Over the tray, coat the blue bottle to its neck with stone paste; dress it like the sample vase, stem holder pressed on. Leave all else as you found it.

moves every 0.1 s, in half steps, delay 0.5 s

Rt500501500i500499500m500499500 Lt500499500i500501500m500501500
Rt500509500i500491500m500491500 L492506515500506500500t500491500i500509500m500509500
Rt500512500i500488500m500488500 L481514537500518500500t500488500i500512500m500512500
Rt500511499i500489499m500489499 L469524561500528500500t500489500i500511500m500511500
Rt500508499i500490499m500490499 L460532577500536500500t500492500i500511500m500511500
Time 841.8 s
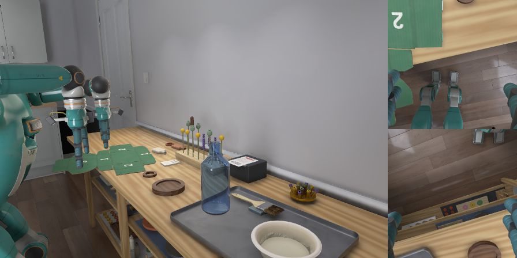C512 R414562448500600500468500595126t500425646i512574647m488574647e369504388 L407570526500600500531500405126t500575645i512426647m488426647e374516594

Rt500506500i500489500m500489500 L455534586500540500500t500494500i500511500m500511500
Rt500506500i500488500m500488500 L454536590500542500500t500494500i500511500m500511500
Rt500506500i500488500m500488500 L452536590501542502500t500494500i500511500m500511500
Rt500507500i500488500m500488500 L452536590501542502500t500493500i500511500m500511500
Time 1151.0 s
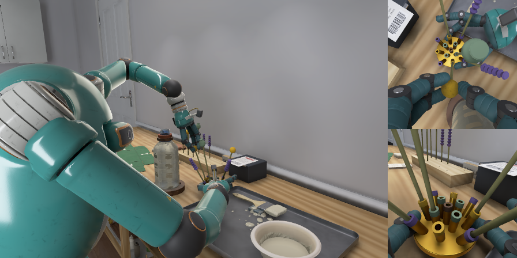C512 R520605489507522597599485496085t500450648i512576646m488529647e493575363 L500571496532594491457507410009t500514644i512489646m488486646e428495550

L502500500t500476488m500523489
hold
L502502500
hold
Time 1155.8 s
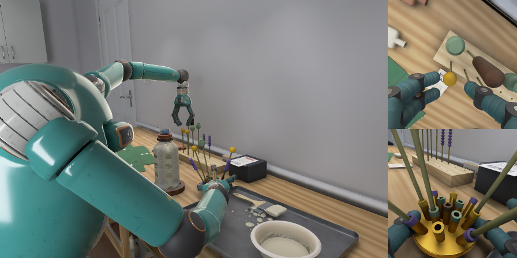C512 R519605489507522597599485496085t500450648i512576646m488529647e493575363 L488565588499600500590501456030t500524645i512477646m488477646e423497551

L500508500
hold
hold
L500498500t500497500i500504500m500504500
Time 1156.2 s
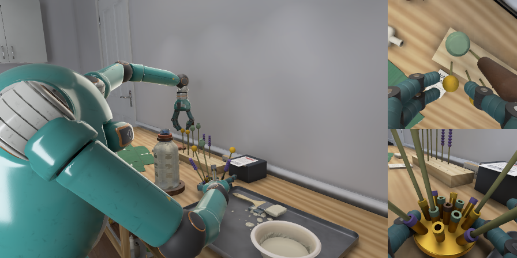C512 R519605489507522597599485496085t500450648i512576646m488529647e493575363 L487571588499600499590501456030t500524645i512477646m488477646e423498552

Lm500505500
L500498500t500497501i500504500
Lt500497501i500504500m500505500
Lt500496500i500504500m500505500
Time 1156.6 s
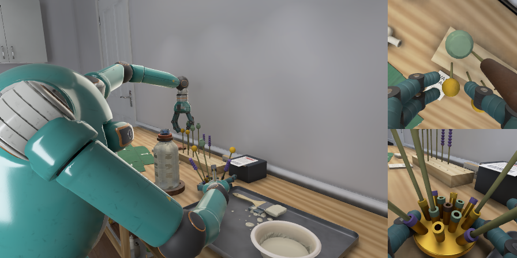C512 R519605489507522597599485496085t500450648i512576646m488529647e493575364 L487573588499600499590501456030t500524645i512477646m488477646e423499552

Lt500495500i500504500m500505500
Lt500495500i500504500m500505500
Lt500498500i500504500m500505500
Lt500496498i500502499m500503499
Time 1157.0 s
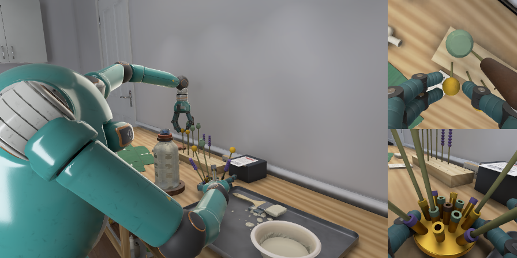C512 R519605489507522597599485496085t500450648i512576646m488529647e493575363 L486573587499600499590501456023t500521645i512481646m488481646e423499552

Lt500485493i500510496m500510495
Lt500475487i500517492m500518491
Lt500473485i500520491m500521490
Lt500474486
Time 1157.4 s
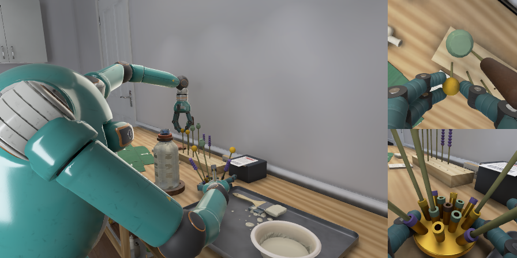C512 R519605489507522597599485496085t500450648i512576646m488529647e493575363 L486573587499600499590501456014t500517646i512484647m488486647e423499552

L502498500t500475487m500521490
L502476500
L500448500
L499422496
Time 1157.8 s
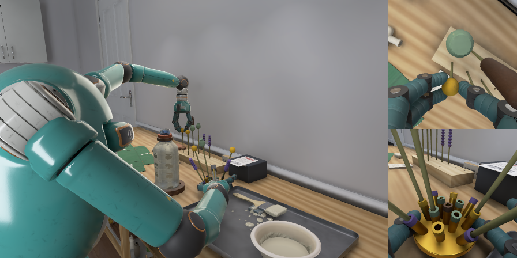C512 R519605489507522597599485496085t500450648i512576646m488529647e493575363 L486573587499600499590501456010t500514644i512486646m488487646e423499552

L501408488
L502412466
L501428441
L503458417
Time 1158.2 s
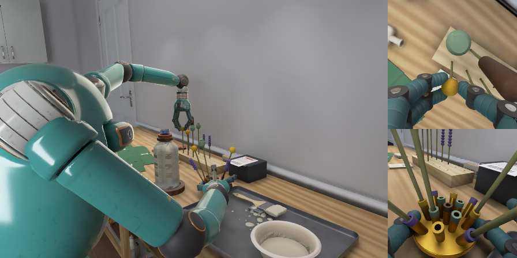C512 R519605489507522597599485496085t500450648i512576646m488529647e493576364 L487569587499600499590501456010t500514644i512487646m488487646e423498552

L502484402
L504502396
L504510396
L504512396
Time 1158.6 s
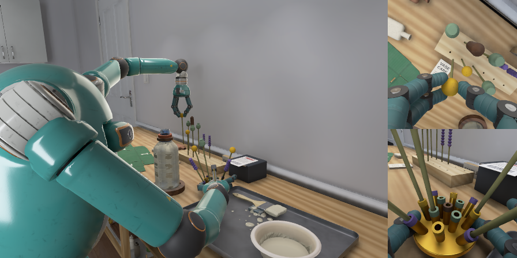C512 R519605489507522597599485496085t500450648i512576646m488529647e493575364 L487551582499600499590500456010t500514644i512487646m488487646e420494551

L502512396
L504512394498502500500
L504512394
L504510396e524492495
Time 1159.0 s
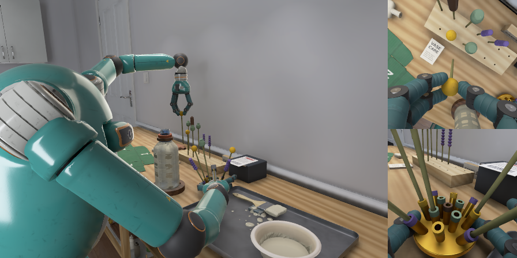C512 R519605489507522597599485496085t500450648i512576646m488529647e493576364 L487547561499600500590501456010t500514644i512487646m488487646e414492551

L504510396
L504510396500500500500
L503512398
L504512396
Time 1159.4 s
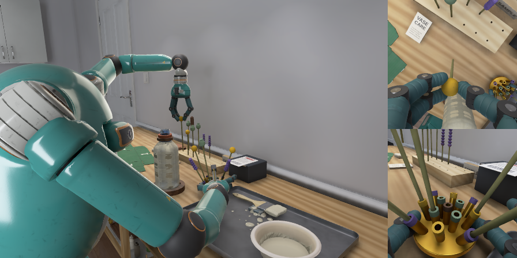C512 R519605489507522597599485496085t500450648i512576646m488529647e493576364 L488550538499600500589500455010t500514644i512487646m488487646e413492551

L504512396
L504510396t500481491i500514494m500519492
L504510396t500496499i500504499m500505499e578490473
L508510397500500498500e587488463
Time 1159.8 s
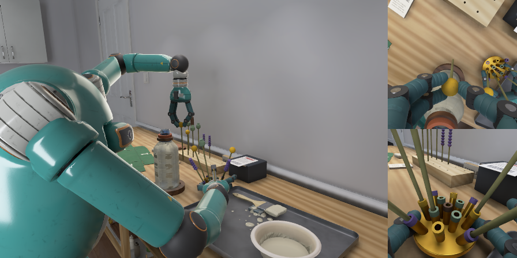C512 R519605489507522597599485496085t500450648i512576646m488529647e494575363 L488552516500600500589500455010t500514644i512487646m488487646e420490550

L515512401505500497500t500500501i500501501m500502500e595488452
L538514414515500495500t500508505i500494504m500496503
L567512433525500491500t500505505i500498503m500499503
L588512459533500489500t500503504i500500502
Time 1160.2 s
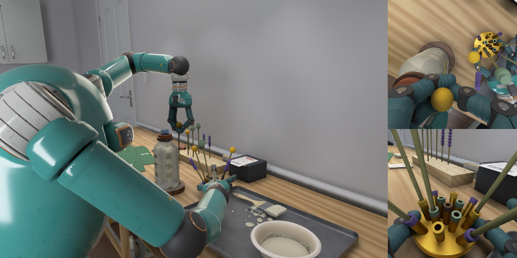C512 R519605489507522597599485496085t500450648i512576646m488529647e494575363 L489554493500600500589500455000t500501639i512496642m488497642e434490547

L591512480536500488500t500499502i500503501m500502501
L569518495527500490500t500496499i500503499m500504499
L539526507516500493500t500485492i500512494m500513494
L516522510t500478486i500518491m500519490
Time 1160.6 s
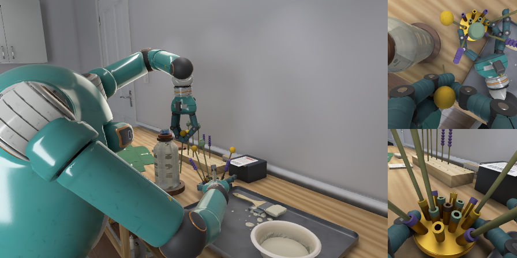C512 R519605489507522597599485496085t500450648i512576646m488529647e494576363 L495557473503600508589501455000t500505643i512493645m488495645e456487537

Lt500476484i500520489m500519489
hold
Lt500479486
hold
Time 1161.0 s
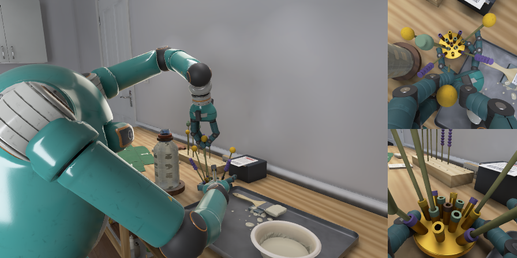C512 R519605489507522597599485496085t500450648i512576646m488529647e494575363 L511560469509595530590505456000t500505645i512495646m488496646e474487520

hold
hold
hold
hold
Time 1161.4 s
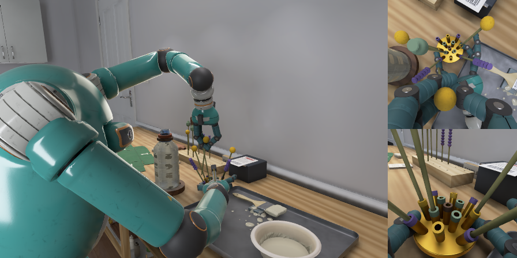C512 R519605489507522597599485496085t500450648i512576646m488529647e494575363 L513562470510595531590505456000t500500643i512498645m488500645e476489519

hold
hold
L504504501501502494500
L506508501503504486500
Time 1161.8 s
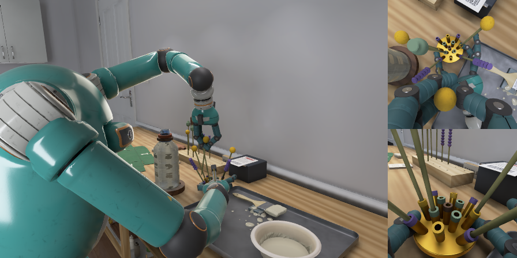C512 R519605489507522597599485496085t500450648i512576646m488529647e494575363 L513562470510595531589505456000t500500643i512498645m488500645e476489519

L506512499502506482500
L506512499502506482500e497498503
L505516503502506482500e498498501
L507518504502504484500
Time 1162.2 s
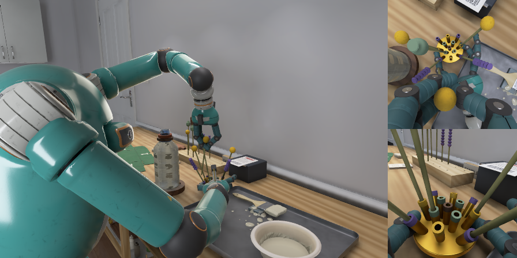C512 R519605489507522597599485496085t500450648i512576646m488529647e494575363 L513562470511594531589504456000t500500643i512498645m488500645e476489519

L505520505500502490500
L503518507
L501514506
L501510502
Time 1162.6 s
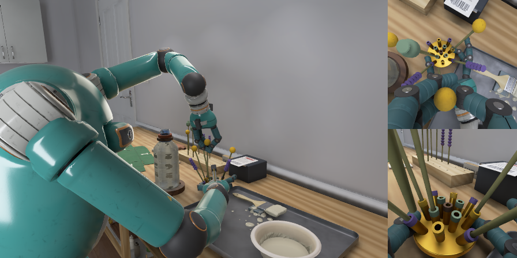C512 R519605489507522597599485496085t500450648i512576646m488529647e494575363 L514564470524592532587494452000t500500643i512498645m488500645e475489519

hold
hold
hold
L499504504
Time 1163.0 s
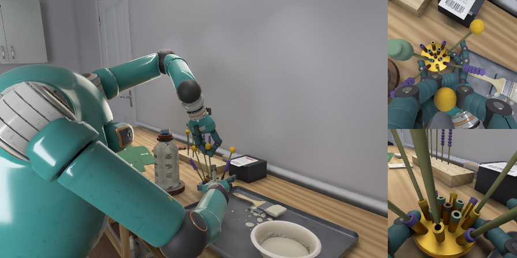C512 R519605489507522597599485496085t500450648i512576646m488529647e494575363 L515568471530590532586489450000t500500643i512498645m488500645e475490520

L499506504
L499508504
L501508504
L501508504
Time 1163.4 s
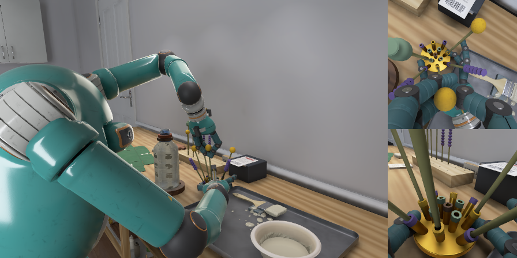C512 R519605489507522597599485496085t500450648i512576646m488529647e494575363 L515569471530590532586489450000t500500643i512498645m488500645e475491520

L501508502
L501508502i500517491
L501508502
L501506502
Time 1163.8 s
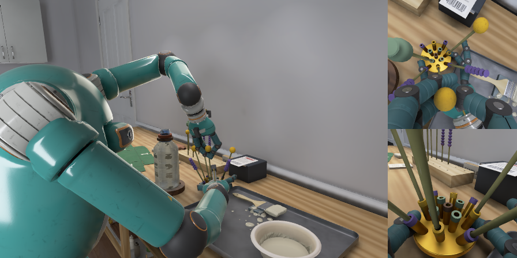C512 R519605489507522597599485496085t500450648i512576646m488529647e494575363 L515570472530590532586489450000t500500643i512498645m488500645e475492521

L501506502t500481487i500516491m500516491
Lt500481488
hold
hold
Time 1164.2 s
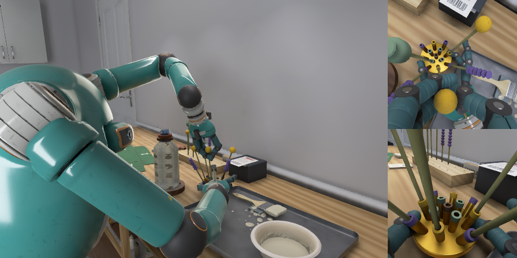C512 R519605489507522597599485496085t500450648i512576646m488529647e494575363 L515572473530590532586489450000t500500643i512498645m488500645e475493521

R500500500500500500500 Lm500515491
Li500515492
Lt500482488m500514492
Li500514492
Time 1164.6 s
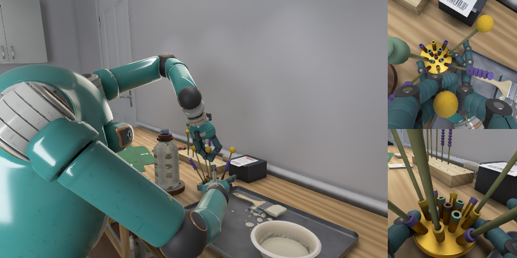C512 R519605489507522597599485496085t500450648i512576646m488529647e494575363 L515573473530590532586489450000t500500643i512498645m488500645e475493521

hold
Lt500484488i500513492m500513492
Lt500489492i500509495m500508495
Lt500494495i500505497m500504497
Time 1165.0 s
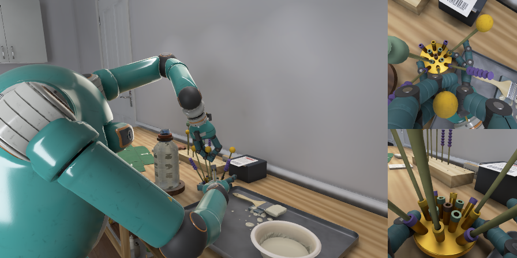C512 R519605489507522597599485496085t500450648i512576646m488529647e494576363 L515573473530590532586489450000t500500643i512498645m488500645e475493521

L500500500499494498500t500500499i500499500m500499500
L500500502497488495500t500505501i500496502m500496502
L501500502496476493500m500496502
L501500502494466490500
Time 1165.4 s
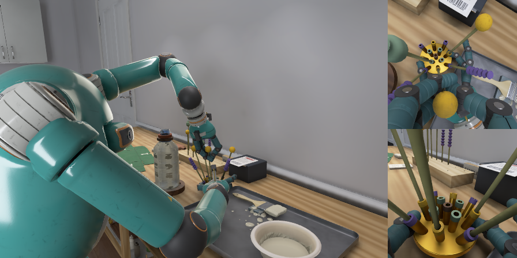C512 R519605489507522597599485496085t500450648i512576646m488529647e494576363 L515573473530590532586489450000t500501642i512498645m488500644e475493521

L501500502491456488500
L501498504489450485500
L501498506489446485500t500490495i500509496m500507496
L501500506489446485500t500480488i500517491m500516491e506502493
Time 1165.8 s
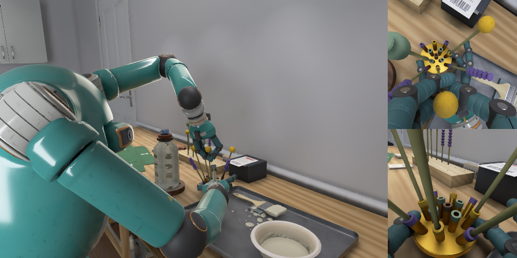C512 R519605489507522597599485496085t500450648i512576646m488529647e494576363 L515573473530589533589486456000t500504643i512496646m488498645e475493521

L499500504490446483500t500478485i500519489m500519489
L499498504490448483500t500486492i500512494m500512494
L499498506489446485500t500494497i500506497m500506497
L499500506489446485500t500501500i500501500m500501500
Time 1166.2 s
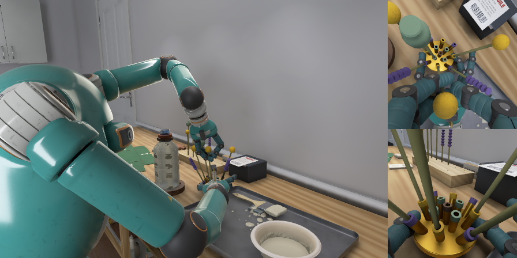C512 R519605489507522597599485496085t500450648i512576646m488529647e494576363 L516572474527589536596475489000t500506643i512494646m488495646e477495521

L497500503491446486500t500506503i500496502m500496502
L497500503491448486500
L497500503491452486500i500497501
L497500503491458486500t500504501m500498501
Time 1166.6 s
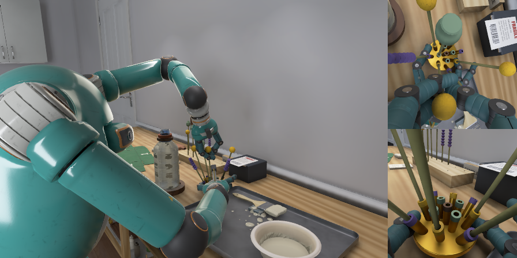C512 R519605489507522597599485496085t500450648i512576646m488529647e494575363 L515572475523589539589464529000t500500640i512499644m488499644e477496520

L497500503492466490500t500503501
L500500502496474493500e498496500
L500500502497486495500t500490495i500509496m500509496
L500500500499494498500t500480489i500517491m500517491
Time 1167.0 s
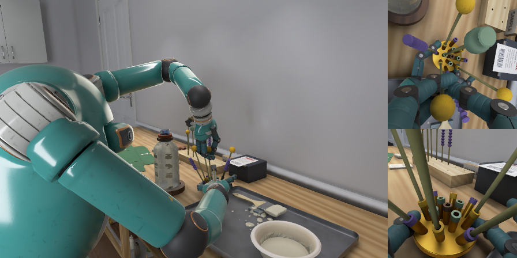C512 R519605489507522597599485496085t500450648i512576646m488529647e494575363 L515572476517590540566459563000t500503642i512496646m488496646e478498520

Lt500477486i500519489m500519489
Lt500486492i500512494m500512494
Lt500494497i500506497m500506497
Lt500500499i500501500m500501500
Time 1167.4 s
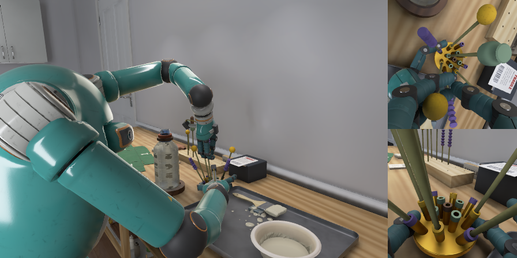C512 R519605489507522597599485496086t500450648i512576646m488529647e494576363 L514572477514591540546459578000t500506643i512494646m488495647e478499520

Lt500506503i500496502m500497502
Lt500505502
Lm500498501
hold
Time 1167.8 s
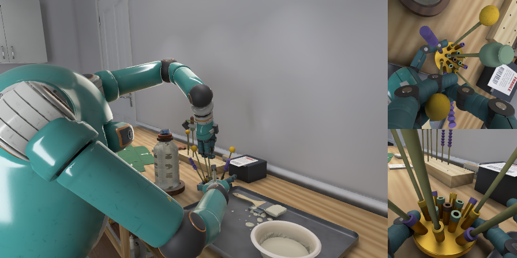C512 R519605489507522597599485496086t500450648i512576646m488529647e493576363 L514572477514591539545459579000t500500640i512498645m488499645e477498520

Lt500504501i500497500m500497500
L501500502498500501500t500510502i500491501m500490501
L501500502496500501500t500516502i500486501m500484501
L501498504495500503500t500514501i500487500m500485500
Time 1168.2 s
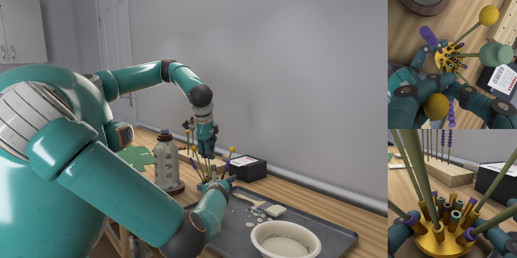C512 R519605489507522597599485496086t500450648i512576646m488529647e493576363 L514572477514591539545459579000t500504642i512495646m488496647e477498520

L501498504495500503500t500509501m500491500
L503500505495500503500t500503501
L503500505493500503500i500499500m500499500
L503500505493500503500
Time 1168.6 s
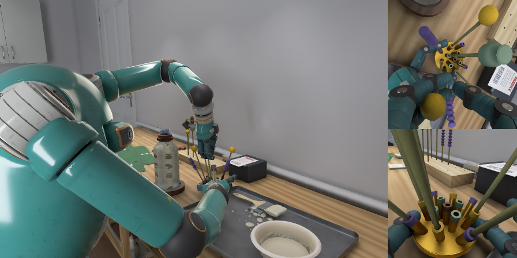C512 R519605489507522597599485496086t500450648i512576646m488529647e493576363 L514572477514591538545460580005t500511644i512490647m488490647e477498521

L501500504495500503500
L501500504495500503500t500499500m500501500
L503498503496500501500i500501500m500501499
L503498503496500501500
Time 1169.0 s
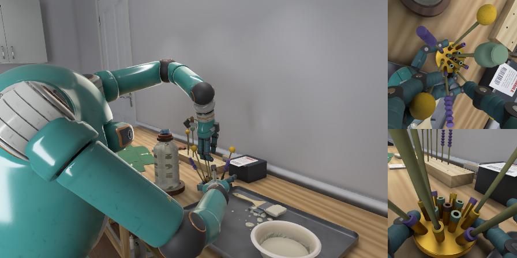C512 R519605489507522597599485496086t500450648i512576646m488529647e493576363 L515572478512593535546464581027t500522645i512479647m488479647e476498523

L501500502
hold
hold
hold
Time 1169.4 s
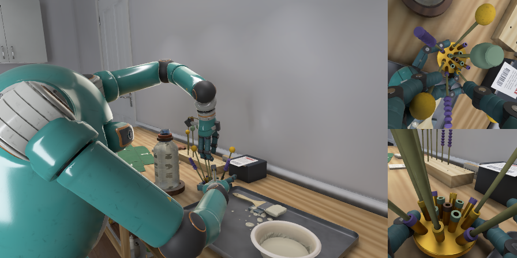C512 R519605489507522597599485496086t500450648i512576646m488529647e493576363 L515572479510595531547468583026t500522645i512479647m488479647e474499525

hold
hold
L499498498
L497494497
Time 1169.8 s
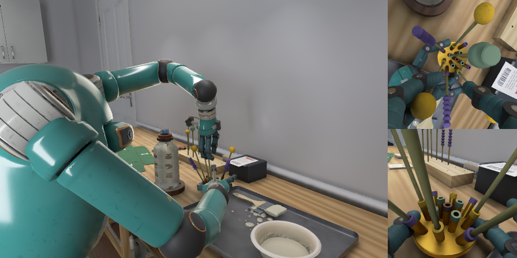C512 R519605489507522597599485496086t500450648i512576646m488529647e493576363 L515572479510595530547469583025t500521645i512480647m488480646e473499525

L497490495
L497488493
L494488488
L493490486
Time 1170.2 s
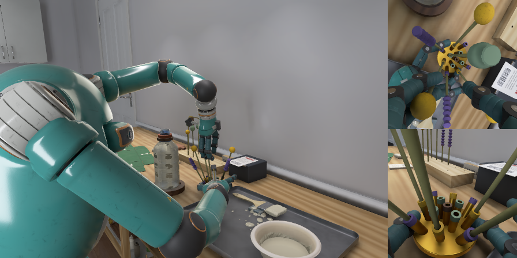C512 R519605489507522597599485496086t500450648i512576646m488529647e493576363 L515572479510595530547469583025t500521645i512480647m488480646e473499525

L493490484
L492490482
L491488484
L493488486
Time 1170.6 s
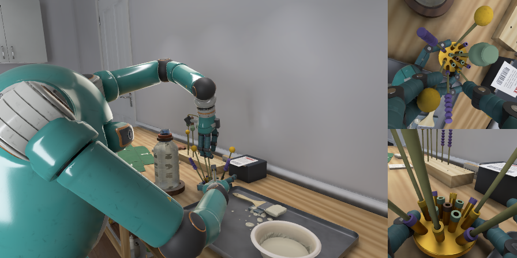C512 R519605489507522597599485496086t500450648i512576646m488529647e493576363 L515569478510595530547469583025t500521645i512480647m488480646e474498525

L496490491
L497492493
L499492496
L500492498
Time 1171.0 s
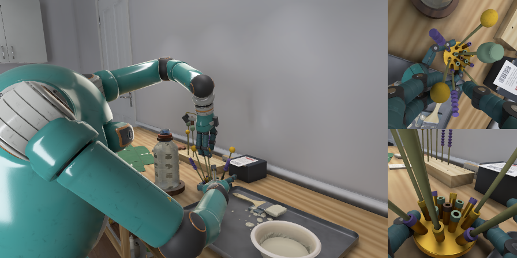C512 R519605489507522597599485496086t500450648i512576646m488529647e493576363 L513567474510595530547469583025t500521645i512480647m488480646e475497523

hold
hold
L500500500
hold
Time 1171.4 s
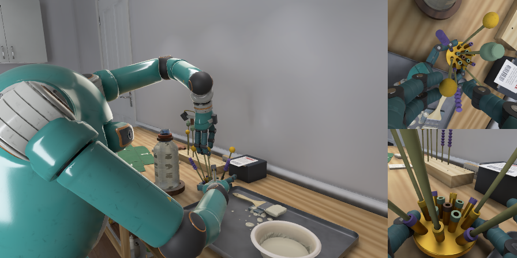C512 R519605489507522597599485496086t500450648i512576646m488529647e493576363 L512565472510595530547469583025t500521645i512480647m488480646e475495522

hold
hold
hold
L499500498
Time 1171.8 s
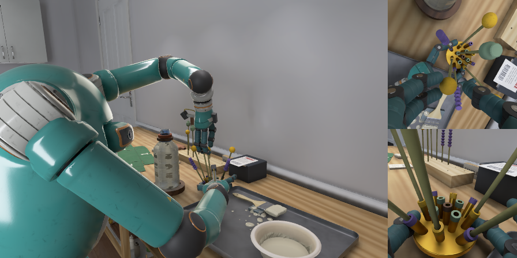C512 R519605489507522597599485496086t500450648i512576646m488529647e493576363 L512564472510595530547469583025t500521645i512480647m488480646e475495522

hold
L500500500
hold
hold
